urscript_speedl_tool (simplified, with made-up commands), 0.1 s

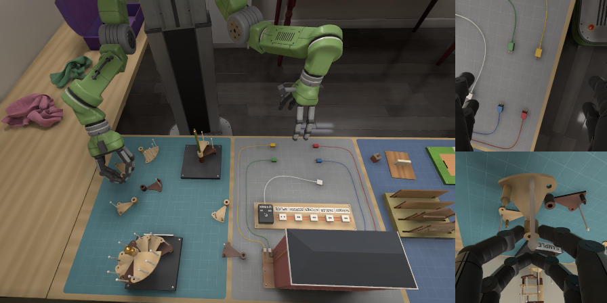R -346 632 319, 20 83 -52, 93 0 37, 12, tips 18 -13 146, 18 15 146, -18 6 146, -18 -6 146. L 202 595 500, -14 98 -15, -16 13 98, 126, tips 18 74 147, 18 -74 147, -18 -74 147, -18 74 147. Base. Camera 734, -2 84 54, 100 3 0

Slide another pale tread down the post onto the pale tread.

right: speedl(in_tool([-0.085, 0.185, -0.105, -0.07, 0.05, -0.07]), a=5)
right: rq_move(255)
right: set_thumb([0.000, 0.000, 0.000])
right: set_index([0.000, 0.000, 0.000])
right: set_middle([0.000, 0.000, 0.000])
right: set_ring([0.000, 0.000, 0.000])
left: speedl(in_tool([0.000, 0.000, 0.000, 0.00, 0.00, 0.00]), a=5)
left: rq_move(0)
left: set_thumb([0.000, 0.000, 0.000])
left: set_index([0.000, 0.000, 0.000])
left: set_middle([0.000, 0.000, 0.000])
left: set_ring([0.000, 0.000, 0.000])
set_base([0.000, 0.000, 0.00])
